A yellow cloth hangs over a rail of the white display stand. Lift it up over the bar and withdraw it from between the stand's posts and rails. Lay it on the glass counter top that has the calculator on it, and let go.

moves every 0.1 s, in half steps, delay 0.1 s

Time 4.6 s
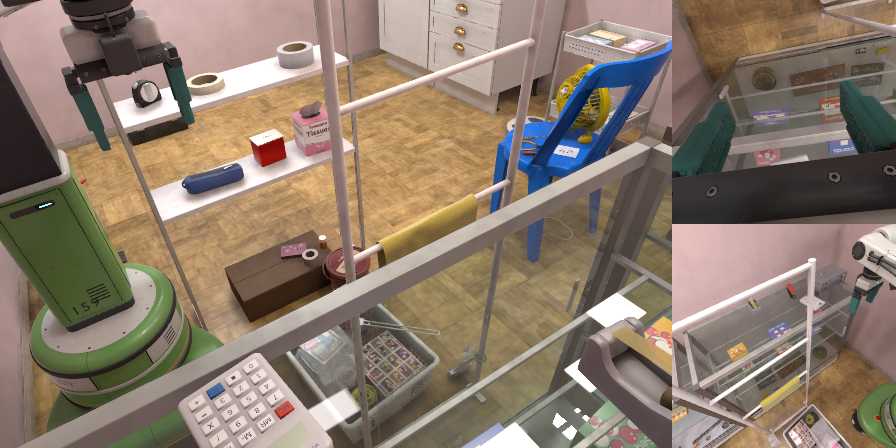C539 R437564381500600500586500551094e413519459

hold
R505500510501502498500
R514500524501508496500e479494511
R530500547505516491500e458476523
R545500570507524486500e443482528
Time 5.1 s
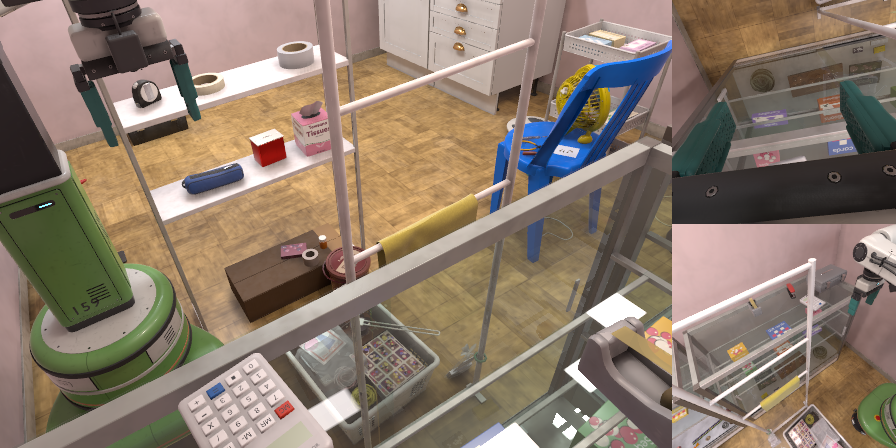C539 R440564386503600502589496546094e408517461

R554502586509528482500e435502534
R558506591509530482500e435516532
R557514589509532480500
R556526584512534479500
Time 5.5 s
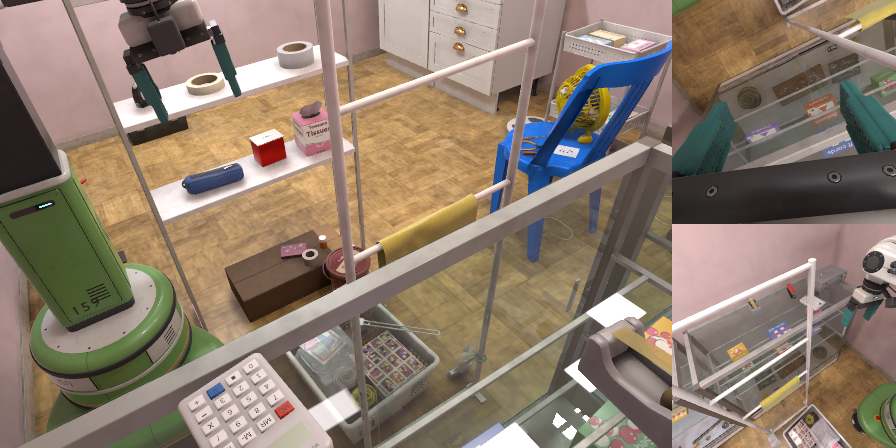C539 R451565403515599505595484528094e398518466

R555542577512534479500
R551558570509532480460
R549568565509532480460
R551576559509532480460
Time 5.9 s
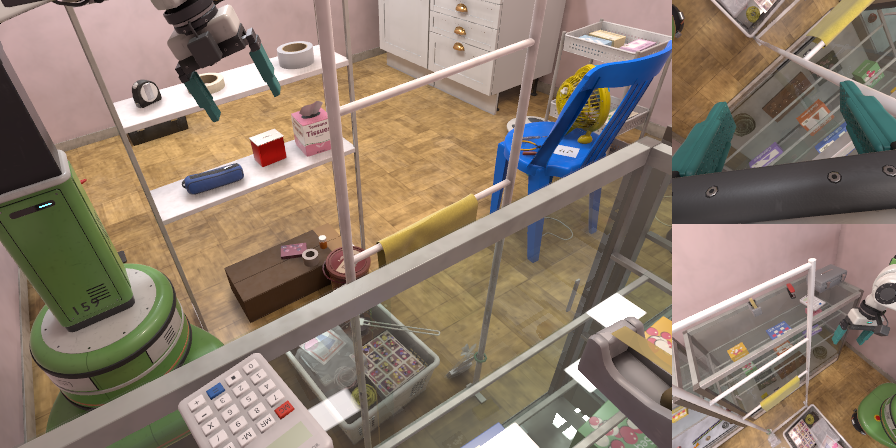C539 R463577421532594507595468499094e383533472

R553582553509534480500
R555584548510534478460
R558584540510532478500
R562584533509532480500
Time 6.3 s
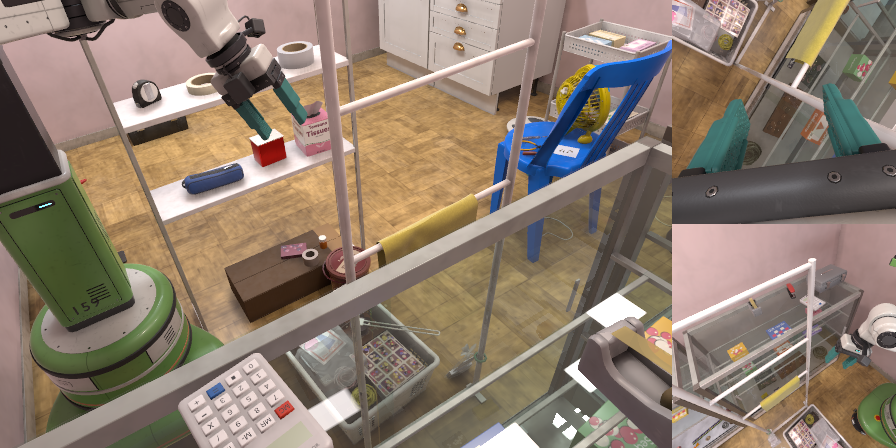C539 R475595432547588504586455474057e376548471

R564586528509532480500
R567586520510532478500
R572584513510534478500
R574584508509534480500
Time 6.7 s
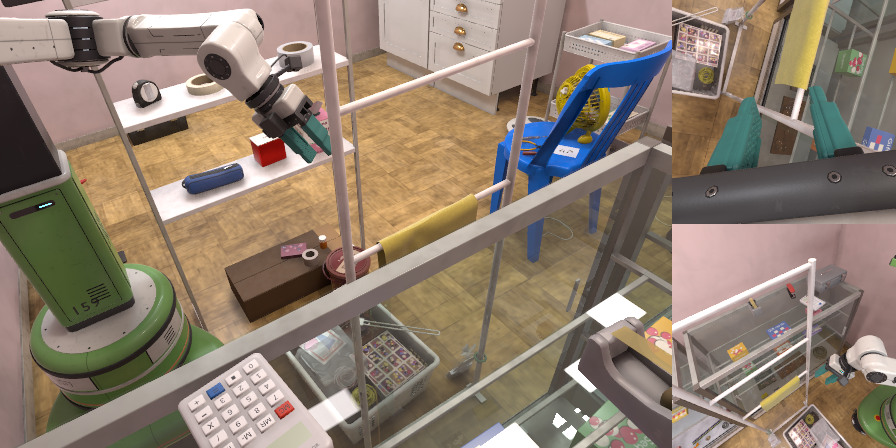C539 R489613437559581497570447451044e377560468

R571582505509532480500
R568578501509530480500
R558564500506524483500
R541544498504518489500
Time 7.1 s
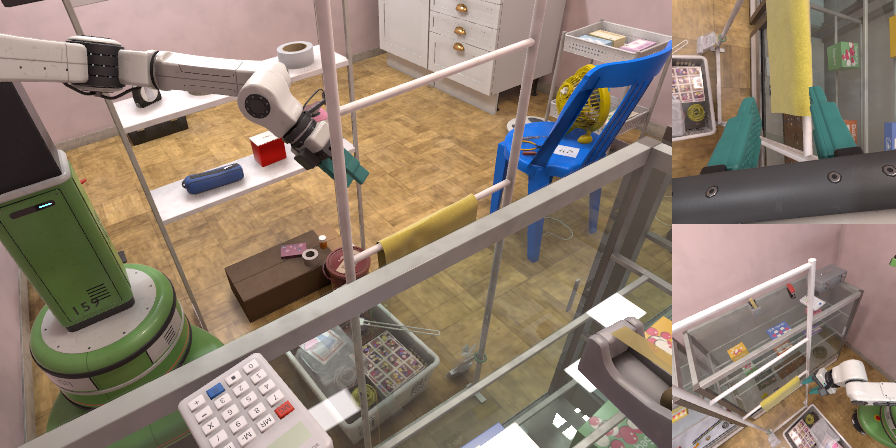C539 R502628438567574489552444436044e383568464

R522526497503510492500e517512489
Re506502496
R503500499
hold
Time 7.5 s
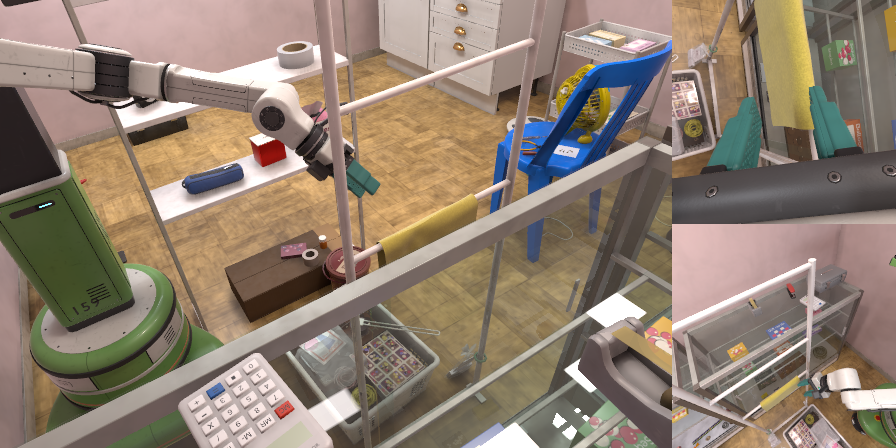C539 R506633438569571486545443432044e386571461

hold
R512504496502500501500
R531512492
R555522488505502504500
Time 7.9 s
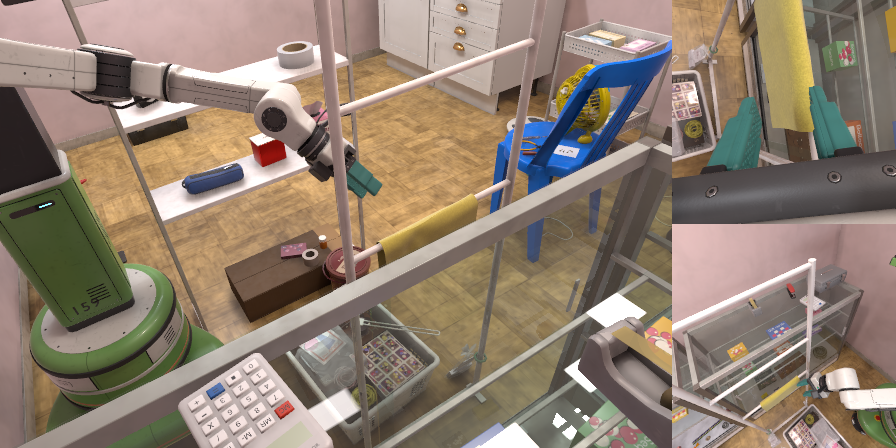C539 R509634438569571487546443431044e390572460

R576530483507502505500
R583536481509500503500
R581540483508498503500
R571546486506500502500
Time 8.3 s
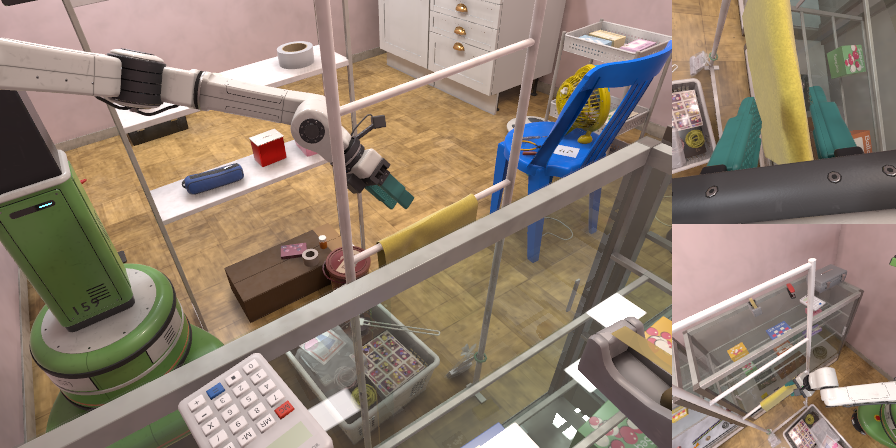C539 R526641434566574490547449428044e409573449

R556550486504500501470
R538546490
R524534492
R514520497
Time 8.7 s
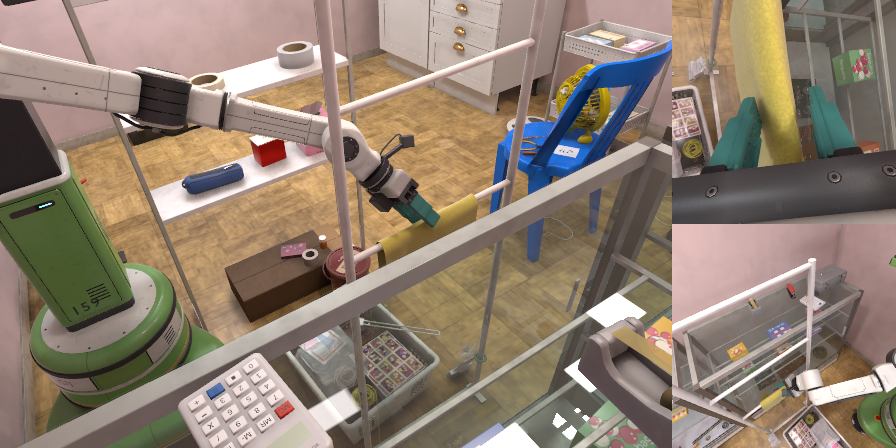C539 R535651432566575491547450427035e419578437

hold
R499496502
R496488505500500500482
R495482507
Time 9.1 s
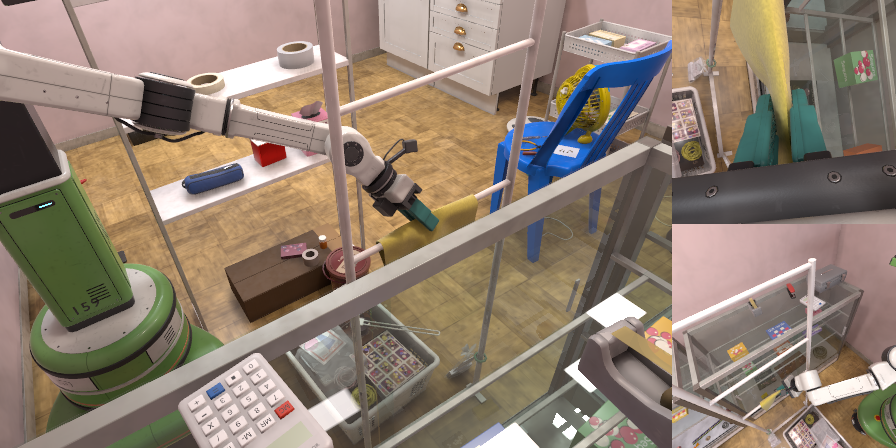C539 R535652432566575491547450427016e419578437

R494476511
R496476511
R497482508
hold
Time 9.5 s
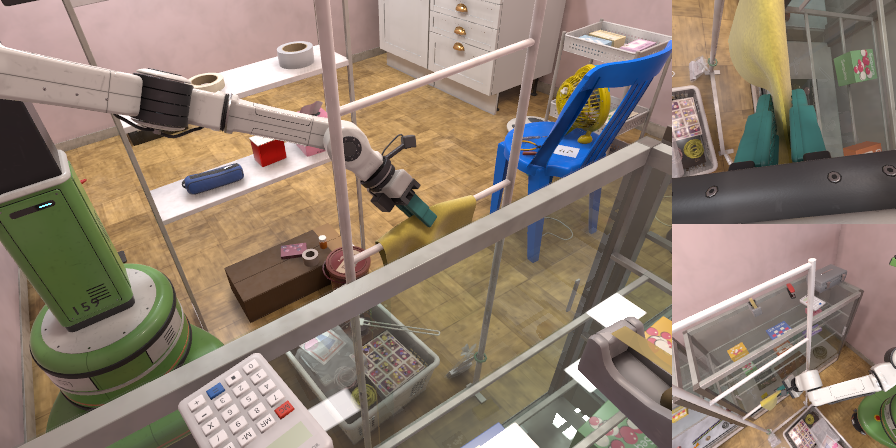C539 R535650433565575491547451427016e419577439

hold
hold
hold
R499482508
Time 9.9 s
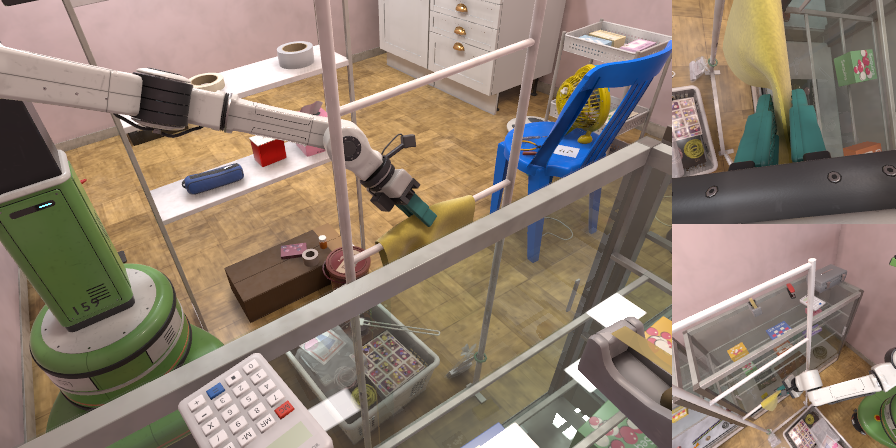C539 R535650433565575491547451427016e418577439

R496474511
R492460516e486478531
R489450517e482470538
R484444520e479466541
